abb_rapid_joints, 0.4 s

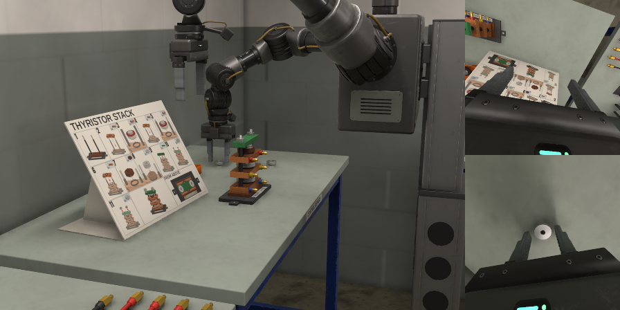R joints 94 26 -125 72 -59 13 49, 609 -309 25, 0 0 -100, -100 2 0, 48. L joints 143 39 -130 118 -70 34 161, 449 311 328, 0 0 -100, 0 100 0, 110. Torso joints 750. Base. Camera -77 1574 487, 31 -92 -22, -95 -32 0
T_ROB_R: MoveAbsJ [93.6,26.4,-125.2,71.6,-58.7,13.5,48.8], vmax, fine, tool0;
T_ROB_R: g_MoveTo 47.8;
T_ROB_L: MoveAbsJ [143.3,39.0,-129.8,118.1,-69.7,33.6,160.9], vmax, fine, tool0;
T_ROB_L: g_MoveTo 110.0;
Set_torso [749.7];
Set_base [0.0,0.0,0.0];

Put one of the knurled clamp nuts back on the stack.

T_ROB_R: MoveAbsJ [91.5,26.7,-122.9,70.3,-59.7,11.9,47.4], vmax, fine, tool0;
T_ROB_L: MoveAbsJ [143.2,39.0,-129.8,118.1,-69.7,33.5,160.9], vmax, fine, tool0;
Set_base [0.1,0.0,0.0];
